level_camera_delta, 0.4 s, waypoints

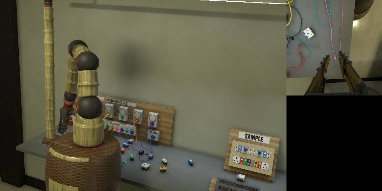R -516 803 1785, -22 97 8, -37 0 -93, 33. Base. Camera 968, 2 27 96, 100 -8 0

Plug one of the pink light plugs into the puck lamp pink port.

R423582485500488501500 B500500500
